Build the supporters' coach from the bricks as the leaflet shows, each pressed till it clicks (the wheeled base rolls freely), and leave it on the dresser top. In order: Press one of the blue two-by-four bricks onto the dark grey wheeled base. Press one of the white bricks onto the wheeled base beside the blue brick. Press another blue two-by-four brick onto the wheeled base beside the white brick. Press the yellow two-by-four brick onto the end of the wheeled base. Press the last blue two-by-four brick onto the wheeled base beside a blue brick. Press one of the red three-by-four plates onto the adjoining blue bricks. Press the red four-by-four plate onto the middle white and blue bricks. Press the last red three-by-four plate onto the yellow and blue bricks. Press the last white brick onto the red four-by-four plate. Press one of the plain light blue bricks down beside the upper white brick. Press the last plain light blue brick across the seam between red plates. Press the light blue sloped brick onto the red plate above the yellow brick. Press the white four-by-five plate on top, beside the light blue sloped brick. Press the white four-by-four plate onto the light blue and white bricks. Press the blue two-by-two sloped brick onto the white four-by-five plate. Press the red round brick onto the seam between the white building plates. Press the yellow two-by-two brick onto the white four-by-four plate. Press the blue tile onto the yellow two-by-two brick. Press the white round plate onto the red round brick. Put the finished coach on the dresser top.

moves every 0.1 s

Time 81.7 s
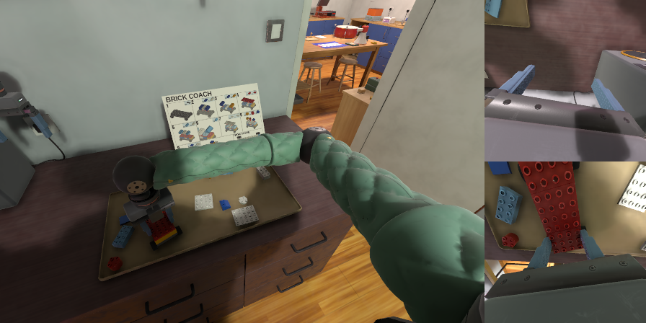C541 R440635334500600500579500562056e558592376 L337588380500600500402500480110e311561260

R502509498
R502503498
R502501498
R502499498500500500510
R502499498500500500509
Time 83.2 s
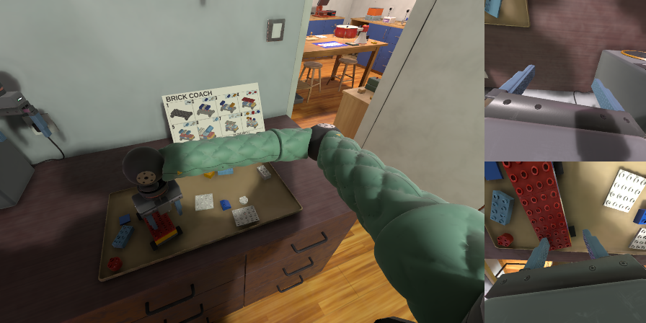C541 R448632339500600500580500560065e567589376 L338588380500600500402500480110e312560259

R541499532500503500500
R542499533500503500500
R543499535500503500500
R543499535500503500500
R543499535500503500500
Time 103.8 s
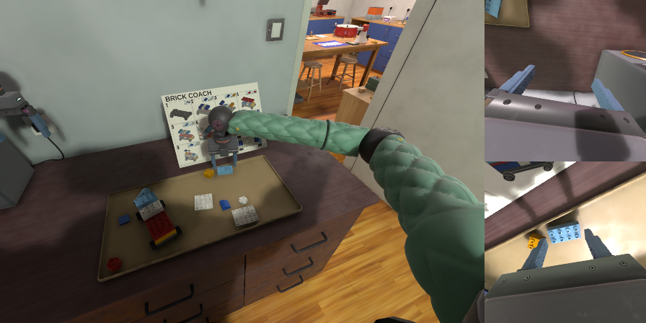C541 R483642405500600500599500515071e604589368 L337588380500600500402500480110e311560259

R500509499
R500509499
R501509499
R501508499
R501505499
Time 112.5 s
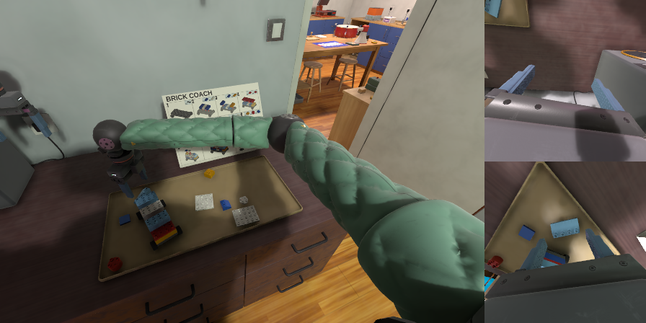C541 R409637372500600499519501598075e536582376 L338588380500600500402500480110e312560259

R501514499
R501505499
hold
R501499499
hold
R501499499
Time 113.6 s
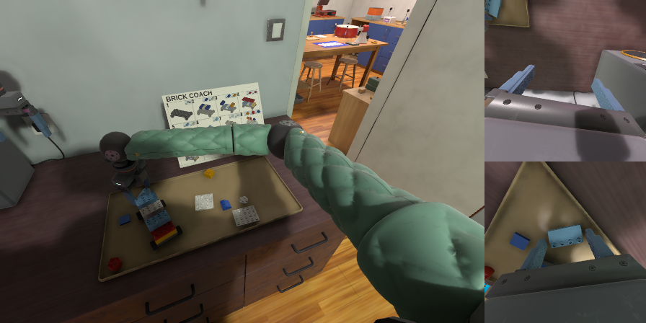C541 R409646372500600500519500598075e536586375 L338588380500600500402500480110e312560259

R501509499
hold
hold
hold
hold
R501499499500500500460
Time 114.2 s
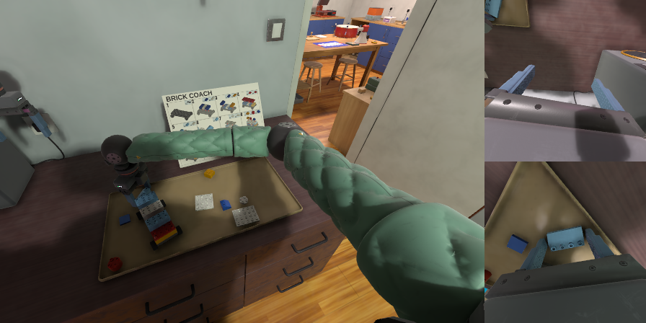C541 R409648372500600500519500598075e536588374 L338588380500600500402500480110e312560259

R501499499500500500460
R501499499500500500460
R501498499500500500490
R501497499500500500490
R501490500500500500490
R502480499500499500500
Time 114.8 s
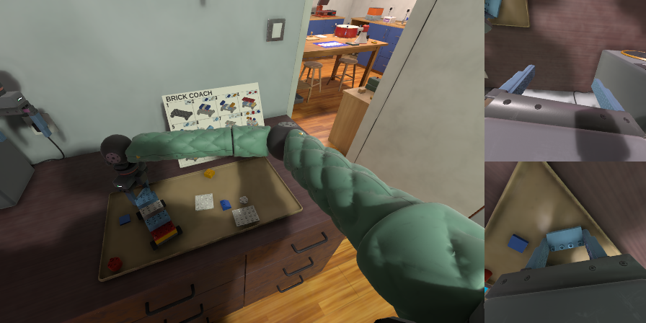C541 R409647372500600500519500598062e536587374 L338588380500600500402500480110e312560259

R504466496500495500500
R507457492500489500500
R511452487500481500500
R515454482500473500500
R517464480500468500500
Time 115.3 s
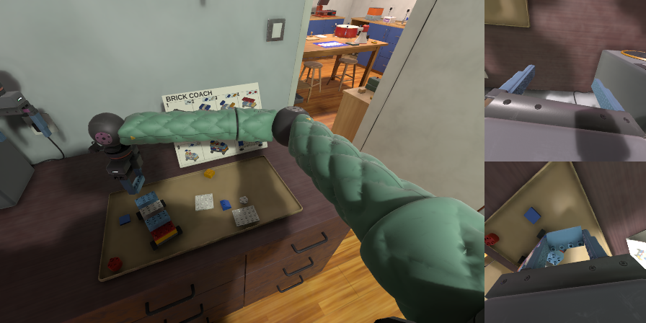C541 R412628368500600500498500600062e539575378 L338588380500600500402500480110e312560259

R518475480500466499500e508490503
R517487480499467499500
R517495479499467500500
R518499479500467500500
R518499479500466500500
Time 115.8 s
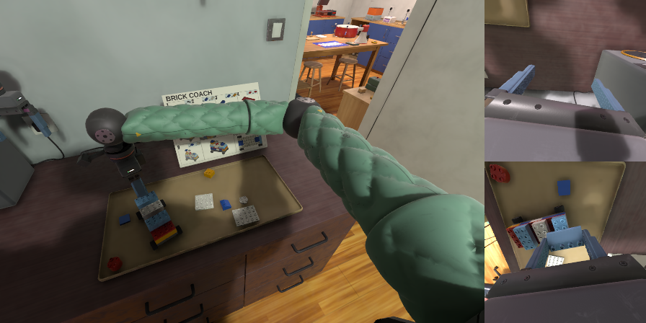C541 R422619356500600500434500575062e546570379 L338588380500600500402500480110e312560259

R517498479500467500500
R517499480500467500500
R518499479500467499500
R518499479499467499500
R518500479499467500500
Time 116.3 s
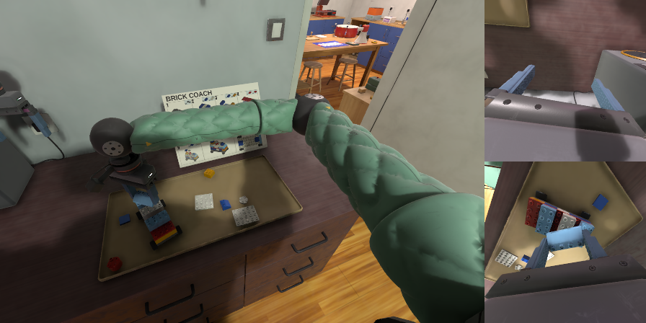C541 R431619345500600500402500522062e552568380 L338588380500600500402500480110e311560259

R518501479500466500500
R518504479500466500500
R517507479500467500500
R517509481500468500500
R516509482500471500500
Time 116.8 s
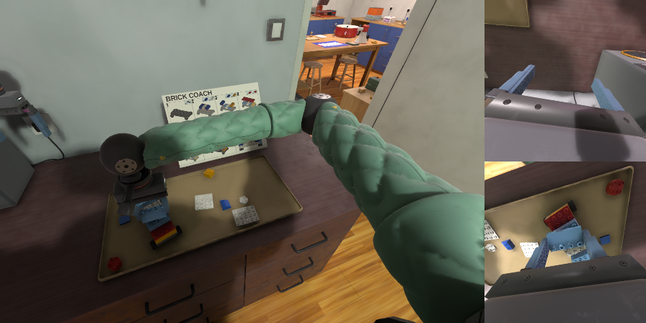C541 R440622334500600500408500461062e557568380 L338588380500600500402500480110e311560259

R513509485500477499500
R508507490500485499500
R504504495500492500500
R502502498499497500500
hold
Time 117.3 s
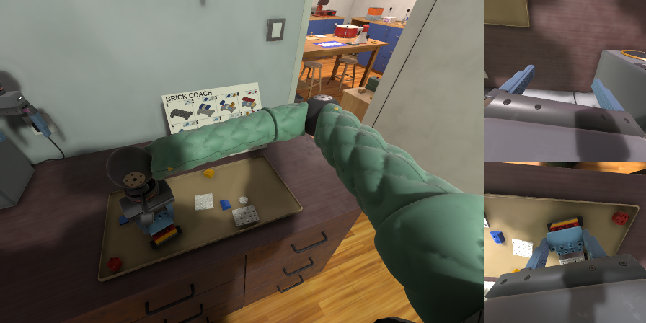C541 R443626330500600500421500438062e558570380 L338588380500600500402500480110e311560259

hold
hold
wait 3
R502500499
R502503499
R501505499
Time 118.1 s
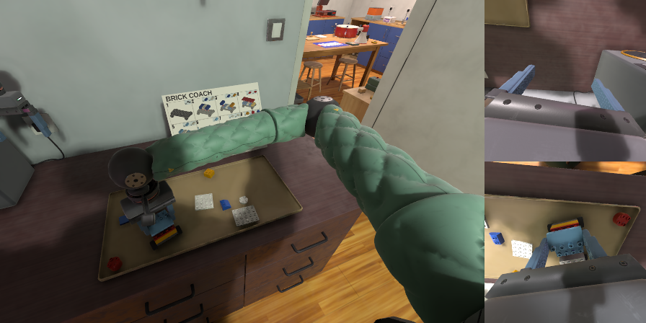C541 R443628330500600499421500438062e558570380 L338588380500600500402500480110e311560259

R501505500
R501505500
R500506501
R499506501
R500505501
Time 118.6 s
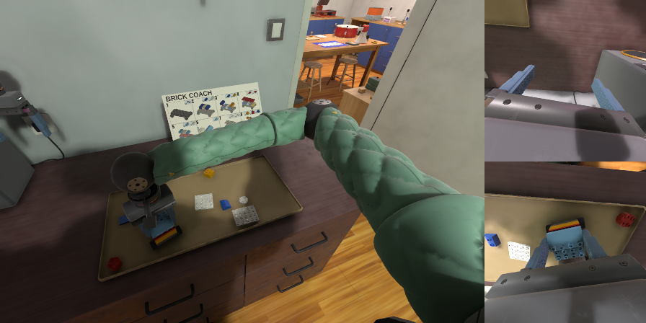C541 R443631331500600499421500438062e558572380 L338588380500600500402500480110e311560259

R501505500
R501505499
R501506499
R501507499501500500500
R501509499
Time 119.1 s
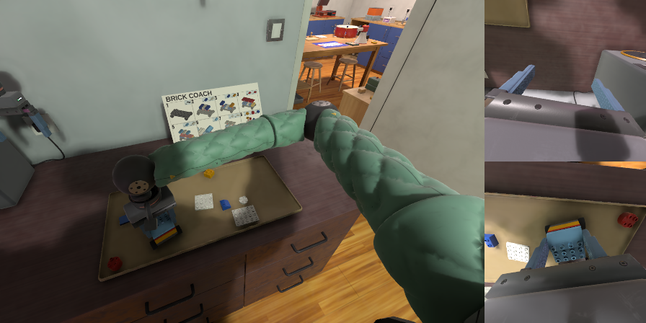C541 R442633331500600501421500438062e558573380 L338588380500600500402500480110e311560260

R502510499
hold
hold
R502508498
hold
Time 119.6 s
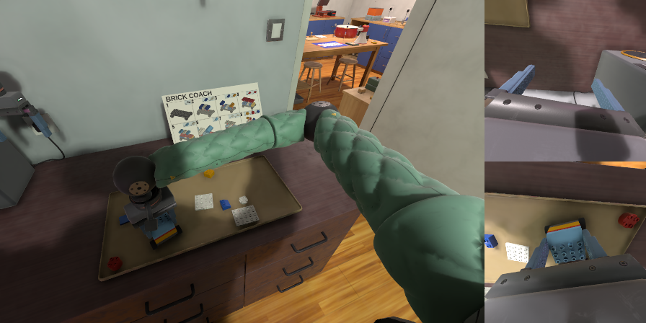C541 R443634331500600500421500438062e558574380 L338588380500600500402500480110e311560260

hold
R501508499
hold
R502505499
R502501498500500500510
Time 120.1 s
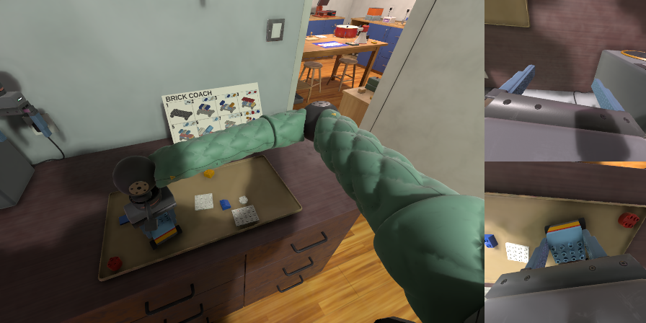C541 R442633331500600500421500438062e558574380 L337588380500600500402500480110e311560260

R502499498500500500509
hold
hold
hold
R501493499
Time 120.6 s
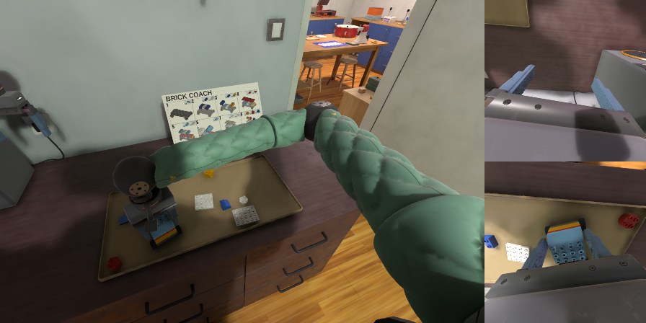C541 R443633331500600500421500438071e558574380 L338588380500600500402500480110e311560259

R501486499
R501483499
R501485500
R506490502500501500500
R515495504500502500513
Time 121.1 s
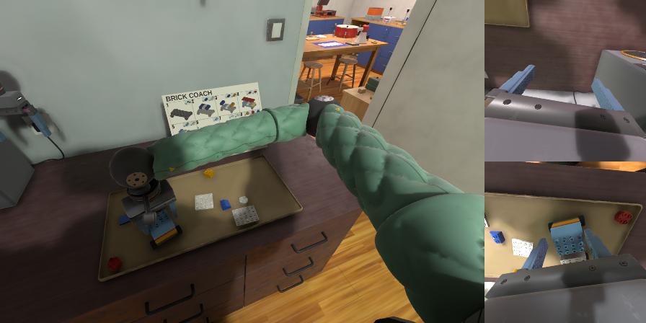C541 R445627331500600500421500439071e559570380 L338588380500600500402500480110e311560259

R529498508500505500500
R541499513500507500500
R549500516500508500500
R552499517500509500500
R553501517500509500500
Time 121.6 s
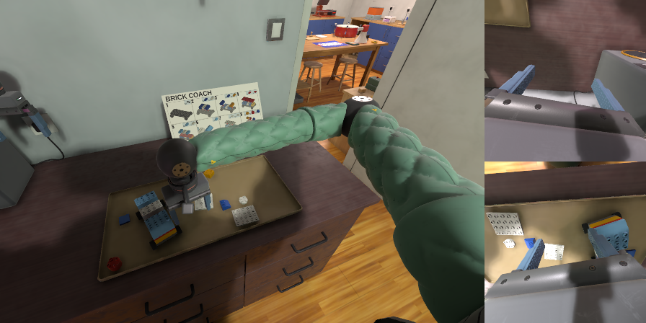C541 R467627339500600500413500451084e584569378 L338588380500600500402500480110e311560259

R552504517500509500500
R551507516500509500500
R551510517500509499500
R549513516500508499500
R546514515500507500500e548503477
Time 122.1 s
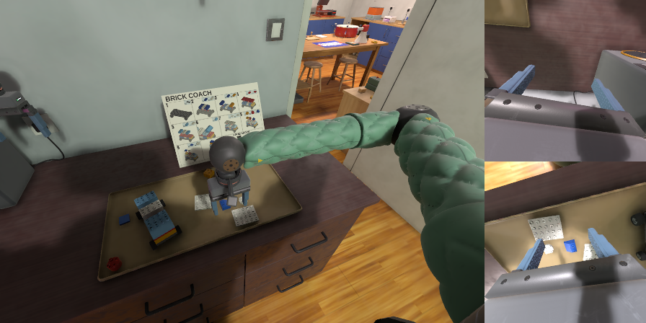C541 R494633348500600500406500465084e616571368 L337588380500600500402500480110e311560259

R537514512500506500500e537501481
R526514508500505500500
R514513504
R506511501
R502508500
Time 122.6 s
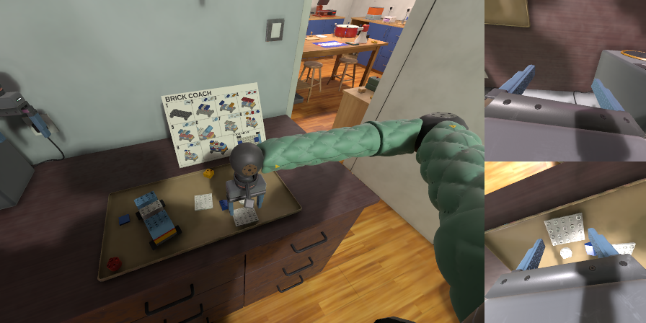C541 R503640351500600500404500471084e628573361 L337588380500600500402500480110e310560259

R501505499
hold
hold
hold
hold
R500503500
